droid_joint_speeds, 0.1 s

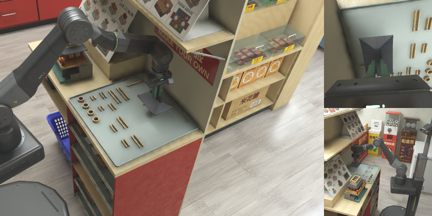R joints 17 54 52 0 73 84, 666 -259 124, 1 -1 -100, -98 19 -1, 12. Torso joints 487. Base. Camera -240 -1009 1179, 57 44 -69, 70 -70 12

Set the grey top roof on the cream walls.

[-0.26, -0.45, 0.62, 0.03, -0.17, 0.29, 1.00, 0.000, 0.000, 0.000, 0.00]
